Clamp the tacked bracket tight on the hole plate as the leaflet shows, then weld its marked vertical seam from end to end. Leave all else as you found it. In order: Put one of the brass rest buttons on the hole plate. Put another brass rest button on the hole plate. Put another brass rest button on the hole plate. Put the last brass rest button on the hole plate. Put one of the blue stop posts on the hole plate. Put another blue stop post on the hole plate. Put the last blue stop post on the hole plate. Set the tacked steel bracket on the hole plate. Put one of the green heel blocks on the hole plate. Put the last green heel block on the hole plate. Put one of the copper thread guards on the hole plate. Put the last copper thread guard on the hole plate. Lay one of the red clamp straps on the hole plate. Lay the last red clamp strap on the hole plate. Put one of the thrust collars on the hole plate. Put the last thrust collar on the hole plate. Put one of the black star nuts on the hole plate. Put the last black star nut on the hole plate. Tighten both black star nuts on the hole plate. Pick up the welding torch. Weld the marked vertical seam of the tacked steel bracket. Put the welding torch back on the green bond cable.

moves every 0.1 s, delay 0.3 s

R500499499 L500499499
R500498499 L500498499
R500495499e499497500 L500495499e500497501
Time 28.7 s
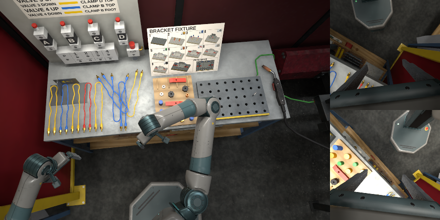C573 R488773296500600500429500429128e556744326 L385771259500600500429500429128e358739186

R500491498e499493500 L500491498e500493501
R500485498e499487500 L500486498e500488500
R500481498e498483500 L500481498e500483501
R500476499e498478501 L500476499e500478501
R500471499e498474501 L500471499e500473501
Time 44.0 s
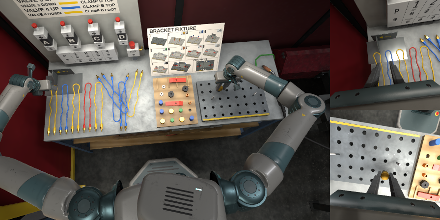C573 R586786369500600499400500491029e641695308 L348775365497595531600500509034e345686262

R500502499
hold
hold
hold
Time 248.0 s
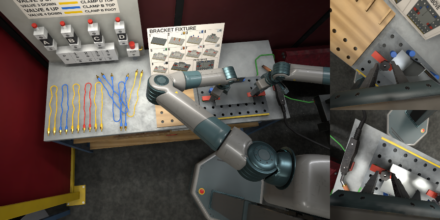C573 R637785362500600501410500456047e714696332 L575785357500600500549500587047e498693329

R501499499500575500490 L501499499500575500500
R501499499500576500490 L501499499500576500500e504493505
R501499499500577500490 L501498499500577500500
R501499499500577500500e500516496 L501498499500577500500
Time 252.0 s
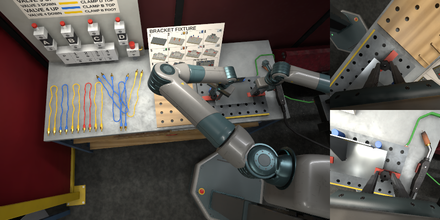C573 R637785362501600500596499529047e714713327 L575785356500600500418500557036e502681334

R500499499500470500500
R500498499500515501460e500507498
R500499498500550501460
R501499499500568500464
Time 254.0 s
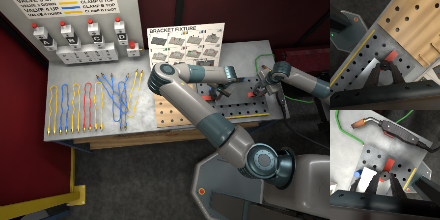C573 R637785362500600500536500407036e712725323 L575785356500600500418500557036e502681334

hold
R501499499 L501498499
hold
hold
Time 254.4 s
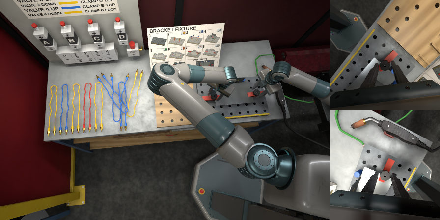C573 R637785362501600500536500407047e712725323 L575785357500600500418500557047e502681334

R501497499
R501488499501498500500
R501477498501493500500
R504471497500475500500
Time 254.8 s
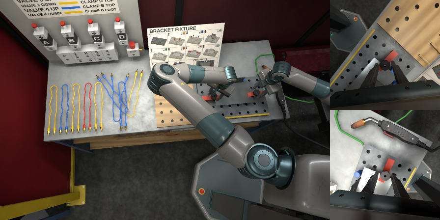C573 R637785362501600500535500406047e712725323 L575784357500600501418500557047e501681334

R508471496500457500500
R514476494499442500500
R519481492500435500500 L501497499
R524486490499433500500e527480501 L501487499500499500500
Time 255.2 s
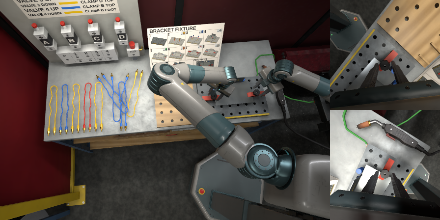C573 R638778362501600500548500412047e713722324 L575784357500600501418500557047e501681334

R526490489500432500500 L502476499500496500500
R528495488499432500500 L507468501500486500500
R528497488500432500500 L515466504500474500503e507487508
R528498488499432500500 L530468509500459500500e522486521
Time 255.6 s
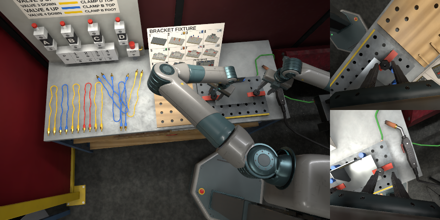C573 R644772359500600501596500471047e722713326 L575782357500600500417500556047e501680333

R529499489499432500500 L544473514500448500500
R530499489499432500500 L557480519500440500500
R530500488500432500500 L564487521500435500503
R532499487500432500500 L568493522500433500500e562503543
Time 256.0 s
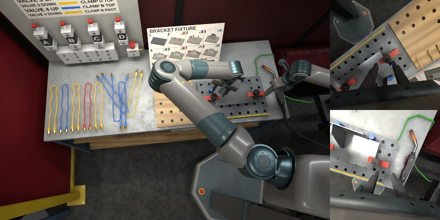C573 R652772356500600501594499535047e729709324 L580773358500600501405500530050e502677335

R534499485500432500500 L570496522500432500500e566504541
R536498485500432500500 L570497522500431500500e566504537
R536499485499432500500 L570498522501431499503e566505532
R536504485499432499500 L571499522502432498500
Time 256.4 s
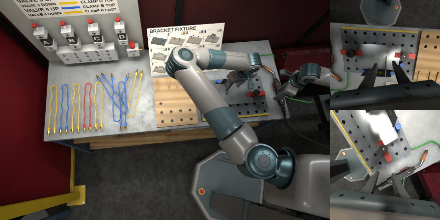C573 R661772353500600501546499589047e739704322 L600769365499600500407500462053e518676348

R534509486499432499500 L572499523503433497500
R530516487500432499500 L572499524503434495500
R525523489500432500500 L573498525505435494503
R519530492500432500500 L573499525506435493500e562511512
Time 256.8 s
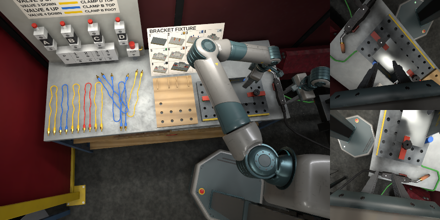C573 R674773348500600500465500594047e752698316 L624769374500600500466500406056e544678360

R513533494499432500500 L573499526506436493500e567508510
R509534496500435500500 L572502527507436493500
R505533497500441500500 L570506526507436493503
R503527498500458500500 L565514524507438493500
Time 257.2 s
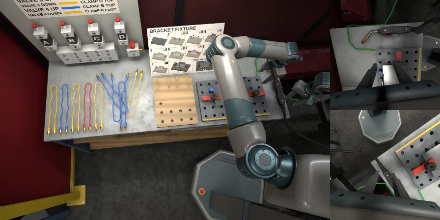C573 R681781346500600500411500546047e757699312 L647769382503600506535505406059e564680364

R501519499500476499500 L559521522507441493500
R499511499 L547531518506446494500
L534537514506451494500
R499501499500499500500 L521539509505457495500
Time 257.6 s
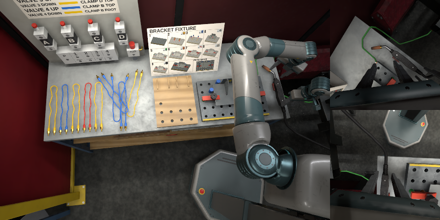C573 R682790345500600500400500498047e757701312 L666771389503599513582505443062e580683365

L510536506505465496503
L504529503504477497500
L500520501
L499511500501495499500
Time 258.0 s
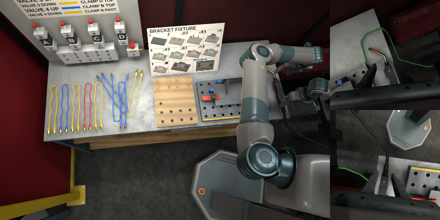C573 R682792345500600500400500492047e756702312 L678783393499598519600502492063e597693362

hold
hold
L499500499
hold
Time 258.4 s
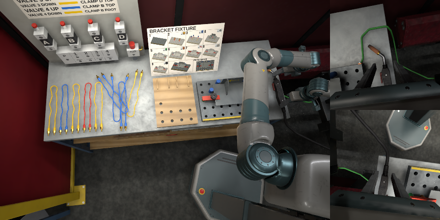C573 R682792345500600500400500492047e756702312 L678789394498598521600500508065e600698361

hold
hold
hold
L498499499
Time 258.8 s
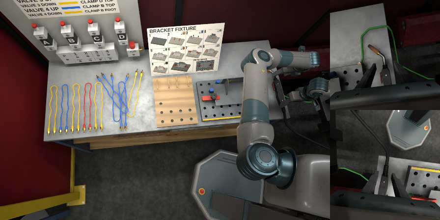C573 R682792345500600500400500492047e756702312 L678790394498598521600500508065e600699360

R498499499 L497499499
hold
L498499499
hold
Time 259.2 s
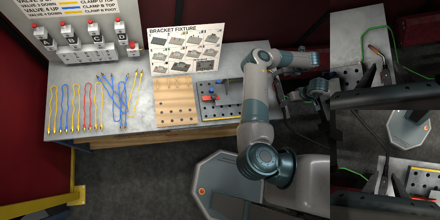C573 R682792345500600500400500492047e756702312 L678790394498598521600500508065e600699360

hold
R499507497 L498509501500500500479
R499515495501499500500 L497518504500500500470
R498522495 L497526505
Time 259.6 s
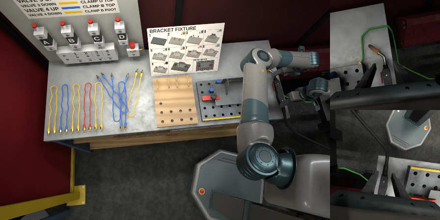C573 R682792345500600500400500492047e756702312 L678790394498598521600500508065e600699361

R499523497 L498527506501500500497
R499521498 L498524504
R499518499500500500479 L498519503
R499512500 L499511502
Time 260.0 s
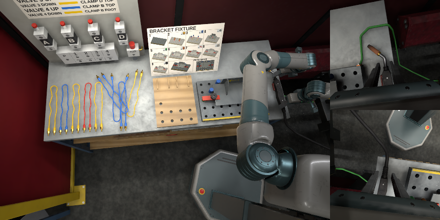C573 R682797344500600500400500492047e756704311 L677795395498598520600500508032e600702360

R499506503
L499501500
hold
hold
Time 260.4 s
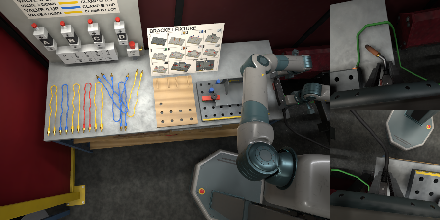C573 R682803344500600500400500492026e755708311 L677801396498598521600500508032e602706358

hold
R499499499500500500474 L499499499500500500468
hold
hold
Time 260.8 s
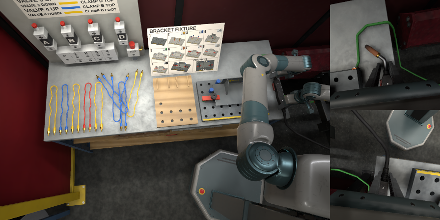C573 R682803345500600500400500491026e754708311 L677802396498598521600500508032e602706358

hold
hold
hold
R499490500 L499490499
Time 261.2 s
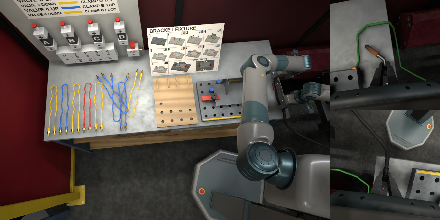C573 R681803345500600500400500492019e754708311 L677802396498598521600500509014e602706358

R498481500 L498481499
R495470501500501500500 L496471501499502500500
R491463501499501500500 L493465501498502500500
R484454502497502500500 L488459502496503500500
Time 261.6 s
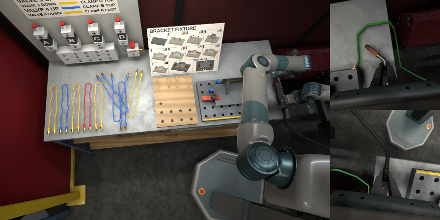C573 R681801345500600500400500492019e755707311 L677800396498598521600500509014e601705359

R479446503496503501500 L484454503495504501500e486471509
R473439504494504501500 L480450504494505501500
R471435505494504502500e482465519 L478447505493505501500
R470437505494504502500e479467519 L478449505493505501500
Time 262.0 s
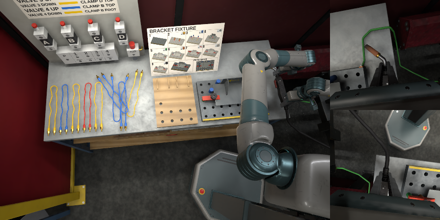C573 R678789346500600497400500494019e753701315 L674789397498598518600501507014e597698361

R471441505495504502500e481470516 L479452505494505501500
R474449505496504502500e483475513 L482459504495505501500
R478457504497503502500e486480510 L486466504496505501500
R482467503e490484507 L489475502
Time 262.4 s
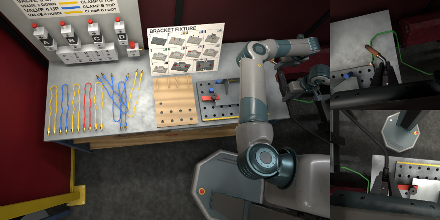C573 R670770347499599490400499498019e747690320 L668774399497599511600502504014e591689364

R486476502499502502500 L492482502498503500500
R489483502499502502500 L494489501
hold
hold
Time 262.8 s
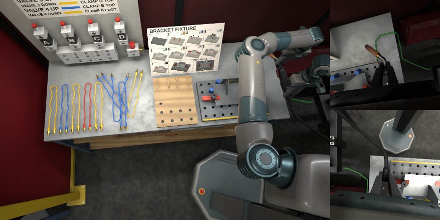C573 R666760348499599487400499499019e744685323 L665765399496600507600503501015e589684364

hold
hold
hold
L499499500
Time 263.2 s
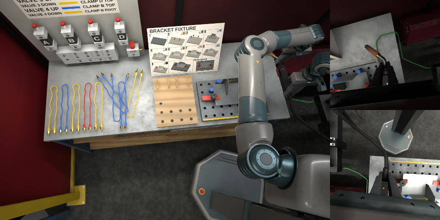C573 R665758348499599486400499500019e743683324 L664763400497600506600503501015e588683365

hold
B497501501
B487505506
B473509513
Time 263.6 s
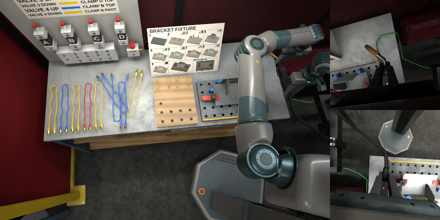C573 R665758348498599486400498500019e743683324 L664763400497600506600503501015e587683365

B460514519
B450517524
B444520527
B442520529
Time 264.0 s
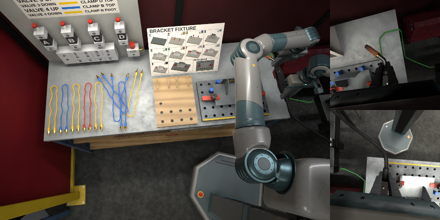C573 R659759344498599485400498497019e738683321 L657764395496600506600504503015e582683359

R497498501 B444519528
B450517525
B460514520
B472510514
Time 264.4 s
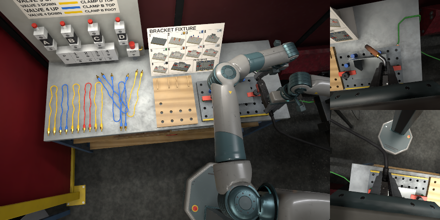C573 R634757323500599486401499489019e717683309 L628763374496600506599503511014e558682335

B486505507
hold
hold
hold
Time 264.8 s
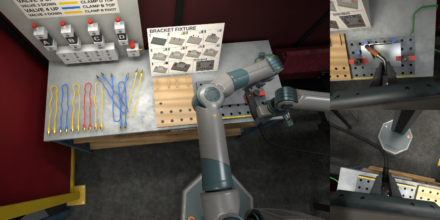C573 R620757309501599486401499484019e702683298 L611763360496600506599503517014e543683315

hold
hold
hold
hold
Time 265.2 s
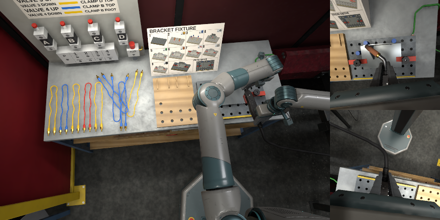C573 R621758311500599485401498485019e701684298 L612764361496600505599503516014e542683314

hold
hold
hold
hold
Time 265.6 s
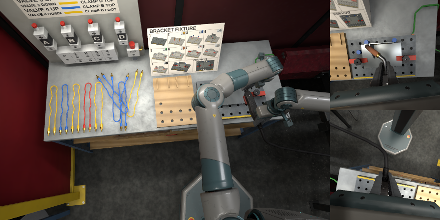C573 R620758310500599485401498485019e701683298 L612763360496600506599503517014e542683313

R499498498500500500500 L499497498500500500500
R499498499
hold
R502502497 L503503497
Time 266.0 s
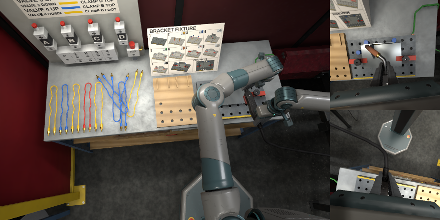C573 R620758310500599485401498485019e701683298 L612763360496600506599503517014e542683314

R507508494 L509509494500502500500
R511516492 L513517492
R512522492 L514523493500503500500
R509526494 L510527494
